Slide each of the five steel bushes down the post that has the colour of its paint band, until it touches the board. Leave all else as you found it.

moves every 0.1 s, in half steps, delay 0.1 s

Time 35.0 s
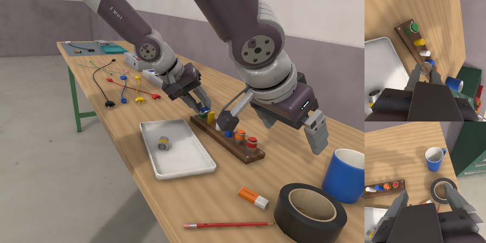C526 R555553346558575532550499413094e470468306 L522568410565572523574445462027e428487380

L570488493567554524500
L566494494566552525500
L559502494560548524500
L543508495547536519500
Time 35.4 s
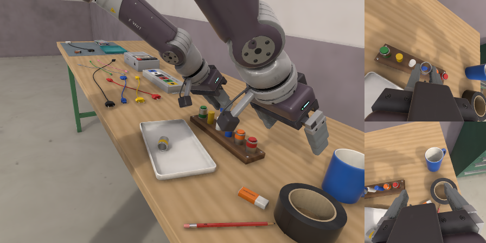C526 R555553346557575532550499413094e470468306 L536568409562571533558487419027e440492378

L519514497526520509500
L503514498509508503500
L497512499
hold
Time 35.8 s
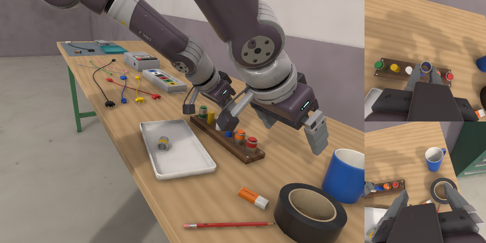C526 R555553346558575532550499413094e470468306 L539571408561571536550500413027e443497377

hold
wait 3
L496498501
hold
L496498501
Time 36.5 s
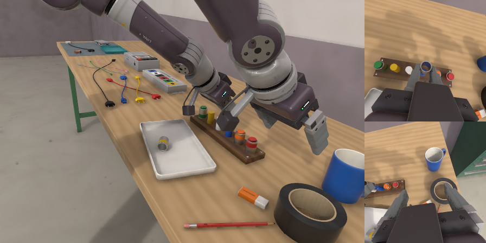C526 R555553346557575532550499413094e470468306 L539571409561571535550500414027e443497377

hold
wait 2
L493510497
Re503502501 L492522496e496530498
L493524497e497530499
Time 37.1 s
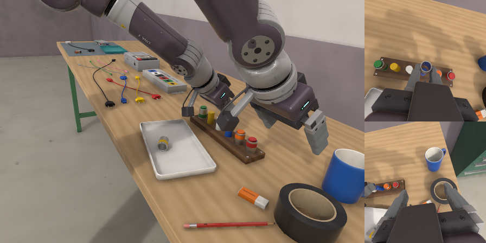C526 R555553346557575532550499413094e470468306 L538573408561571535550500414027e443497377

L497520499
L497522499
L497530499
L497534499
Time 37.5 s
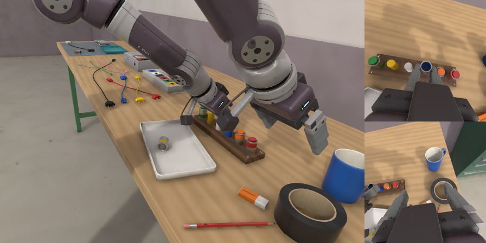C526 R555553346557575532550499413094e470468306 L538580408561571535550500414027e443504377

L497534499502502499500
L497526499
L497514499
L496504501
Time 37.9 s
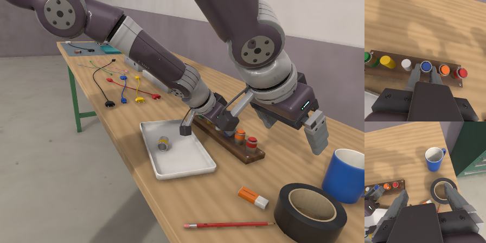C526 R555553346557575532550499413094e470468306 L538586408562570535550500413027e443510377

hold
L497498499
hold
L497498499500500500510
L497498499500500500507
hold
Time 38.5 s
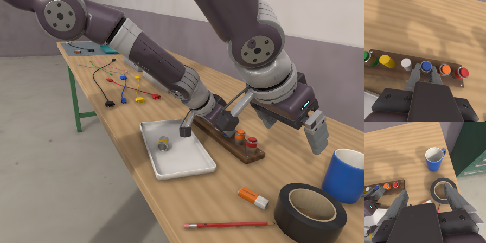C526 R555553346557575532550499413094e470468306 L538586408562570535549500413037e443510377

hold
L497494499
L497480499
L494464499500498500500
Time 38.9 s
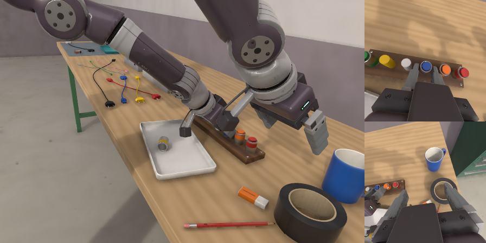C526 R555553346557575532550499413094e470468306 L538585408562570535550500413034e443509377

L484446494497490502500
L469438487495482503514e487446485
L443448473492466506500e475450471
L416470462490452510500e473460460
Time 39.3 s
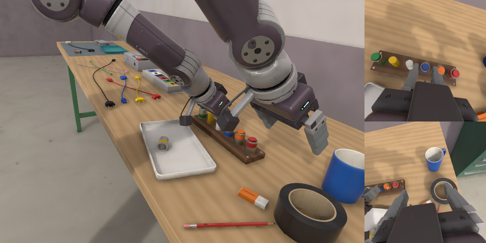C526 R555553346557575532550499413094e470468306 L534575406557572539558499418048e439498373

L403484457491446508500
L399494455493444507500
L399500455495442506500
L400504456497442507500
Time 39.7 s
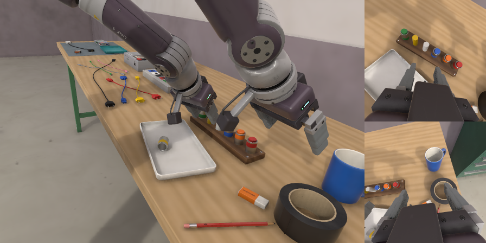C526 R555553346557575532550499413094e470468306 L515571397536577552584497446048e433491364

L405508460501446504500
L414512466502452503500e491510472
L430518475502460503500
L447522483502468503500
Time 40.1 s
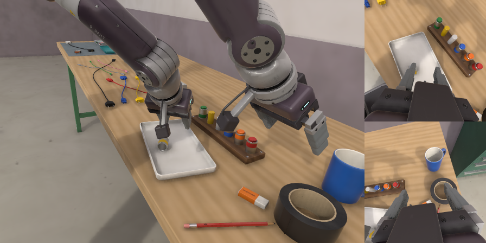C526 R555553346557575532550499413094e470468306 L498573390516578561597498476048e430490359

L468522493502480503500
L487520502501490502500
L497514502
L498506501
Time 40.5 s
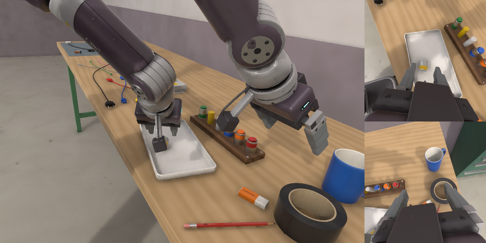C526 R555553346557575532550499413094e470468306 L491578388505577564600500492048e431494357

hold
hold
L498514504
L498530508
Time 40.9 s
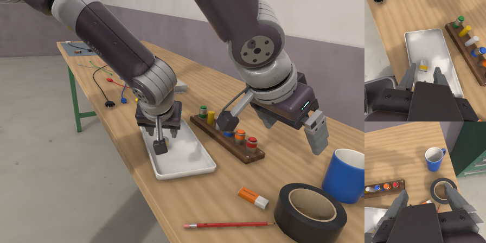C526 R555553346558575532550499413094e470468306 L491580388505577564600500493048e432496357

L499542513
L497546514502502499500
L498538511
L500524507
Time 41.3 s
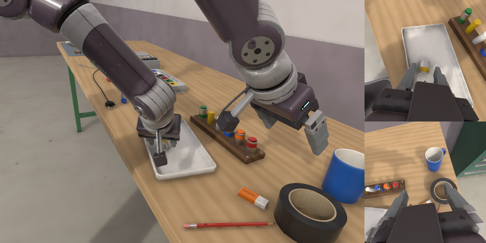C526 R555553346557575532550499413094e470468306 L491589391505576564600500492048e434502358

hold
hold
L497498499
L497498499500500500460
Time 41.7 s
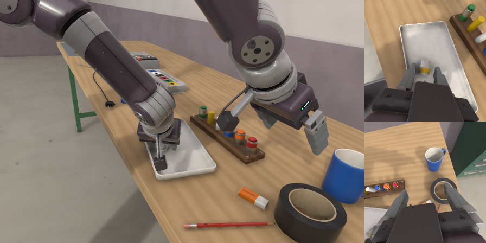C526 R555553346557575532550499413094e470468306 L491590391505576564600500492048e434503358

L497498499500500500460
L498498501500500500460
L498498501500500500490
L497498499500500500490
L497498499499500498490
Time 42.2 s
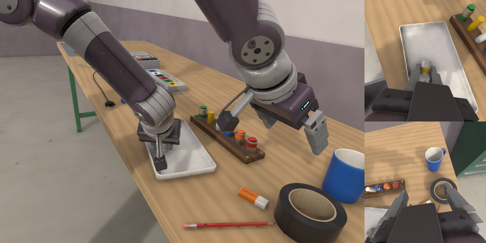C526 R555553346557575532550499413094e470468306 L492590391505576564600500492027e434503358

hold
L498500501500500500500
hold
hold
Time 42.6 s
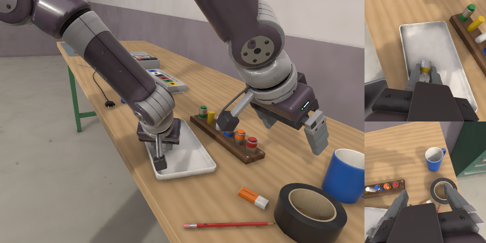C526 R555553346557575532550499413094e470468306 L492590391505576564600500492027e434503358

hold
L498484501498496494500
L499466503497490485500
L512452514494474466500e477474513
L522446526490458446500e475480520
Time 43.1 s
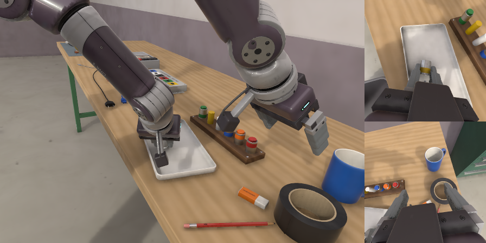C526 R555553346557575532550499413094e470468306 L492586392508577563600491497027e431499360

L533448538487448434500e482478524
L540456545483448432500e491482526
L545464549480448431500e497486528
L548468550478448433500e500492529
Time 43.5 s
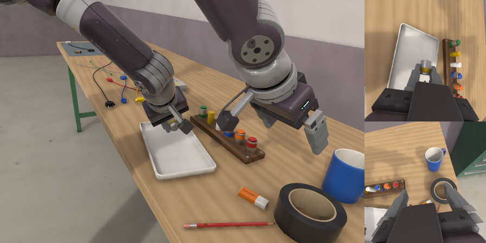C526 R555553346557575532550499413094e470468306 L500576400522577560579450535027e428495365

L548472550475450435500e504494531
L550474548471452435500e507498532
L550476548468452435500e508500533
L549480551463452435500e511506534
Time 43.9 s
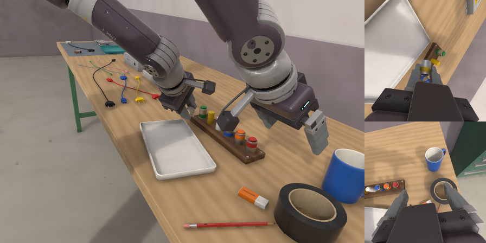C526 R555553346558575532550499413094e470468306 L511571411536574556529434569027e430494372

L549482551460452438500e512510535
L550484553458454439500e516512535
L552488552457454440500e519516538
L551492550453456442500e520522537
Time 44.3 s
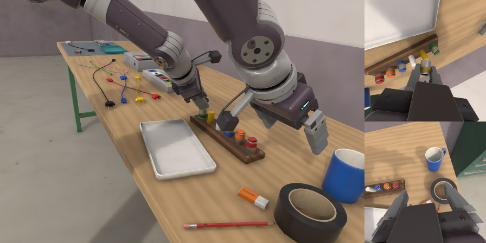C526 R555553346557575532550499413094e470468306 L521568420548571551480452586027e432495377

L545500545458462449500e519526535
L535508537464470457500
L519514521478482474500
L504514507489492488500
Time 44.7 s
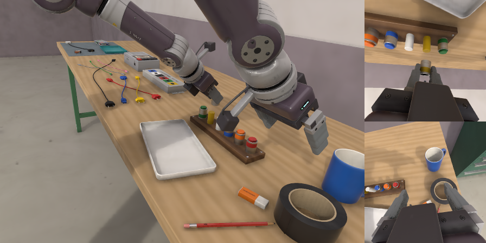C526 R555553347558575532550499413094e470468306 L530569430560566545445493583027e436500385

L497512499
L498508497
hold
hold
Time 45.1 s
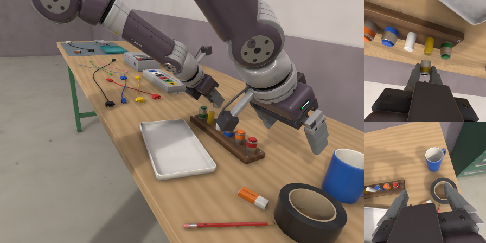C526 R555553346558575532550499413094e470468306 L531572431562565544441500581027e436504385

hold
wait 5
L499496498496500508500
L502494499491500516500
L500492500487500521500
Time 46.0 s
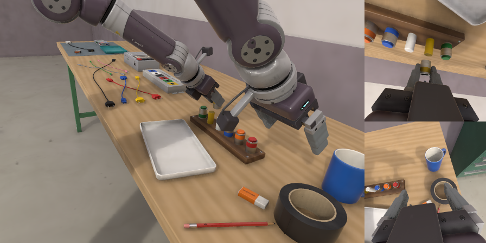C526 R555553346558575532550499413094e470468306 L532572431560567544442500581027e437502386

L497492499489500520500e536460517
L496494498493500512500e520480508
L498498497
hold
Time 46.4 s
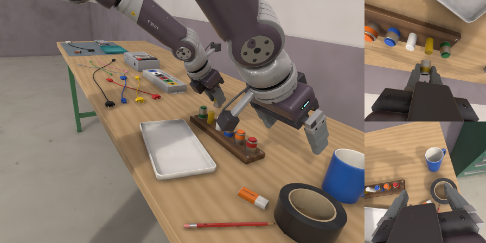C526 R555553347557575532550499413094e470468306 L532571431551577538442498581027e444494388

hold
L497498499
hold
hold
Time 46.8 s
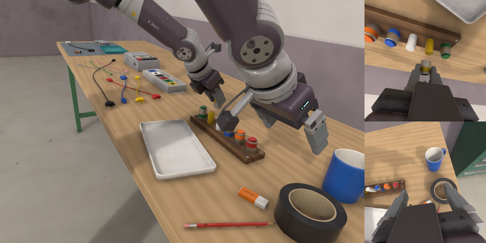C526 R555553347557575532550499413094e470468306 L532572431551577539442498581027e444494388

hold
L486498493499500498500
L475502485
L474506486
L480508489
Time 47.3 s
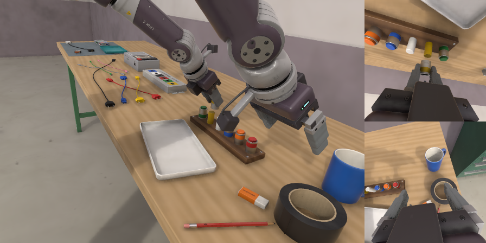C526 R555553346557575532550499413094e470468306 L529572429552576538442499581027e442492388

L488512493
L495516496
L497522499
L497530499
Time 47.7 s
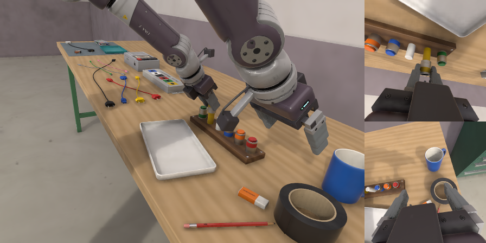C526 R555553346557575532550499413094e470468306 L528575429552577538442499581027e441493387

L497534499500500500500
L497534499
L497526499
L499516498
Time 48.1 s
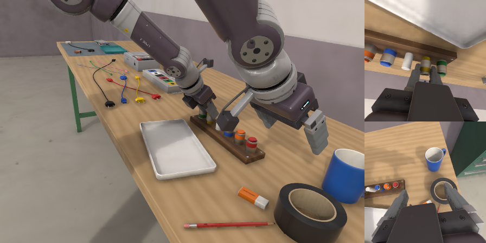C526 R555553346557575532550499413094e470468306 L528584428551577538442499581027e442501388

hold
hold
hold
L497498499500500500510
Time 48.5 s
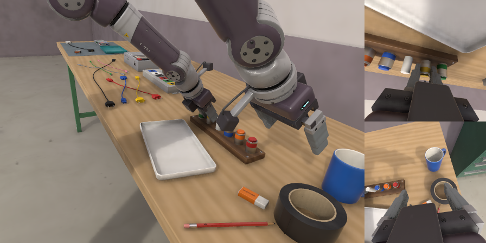C526 R555553346557575532550499413094e470468306 L528585428551577538442499581027e442502387

L497498499500500500507
hold
L497498499
L497488499
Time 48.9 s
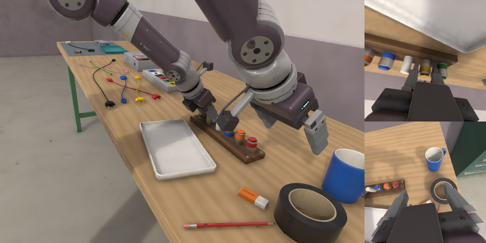C526 R555553346557575532550499413094e470468306 L528585429551577538442499581034e442502388

L497472499
L492450496
L484426494
L467414486500500500540
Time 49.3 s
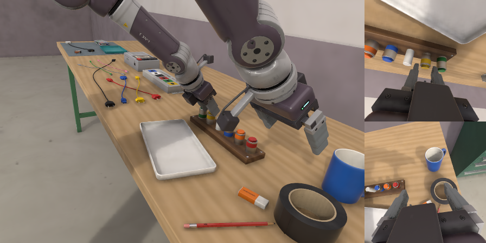C526 R555553347557575532550499413094e470468306 L527577428552577538442499581034e442497387

L444414478500500500540
L428422472498500501540
L425430471498500501520
L432442474
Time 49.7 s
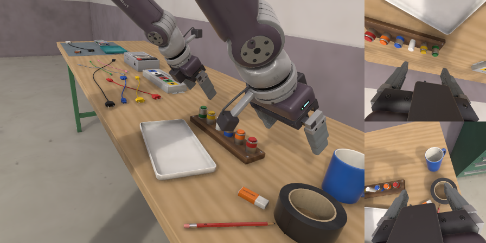C526 R555553346557575532550499413094e470468306 L516560424552576538442500581094e432478384

L444456478
L457468483
L473476489
L486484493
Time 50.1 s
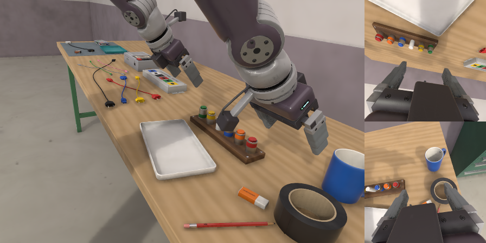C526 R555553346557575532550499413094e470468306 L505550420552576538442500581094e420465380

hold
hold
hold
hold
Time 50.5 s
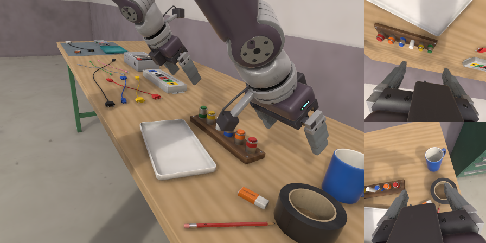C526 R555553346557575532550499413094e470468306 L505550419552577538442499581094e420464380

hold
hold
L497498499
hold
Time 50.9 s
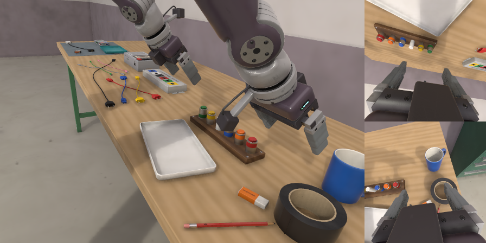C526 R555553346557575532550499413094e470468306 L504550419552577538442499581094e420464380

hold
hold
hold
hold
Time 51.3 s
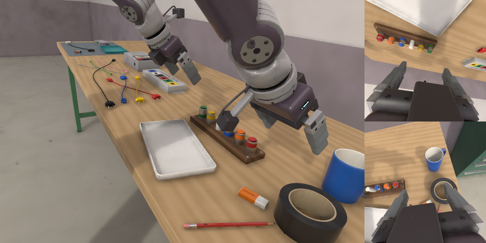C526 R555553346557575532550499413094e470468306 L504550419552577537442499581094e420464380

done
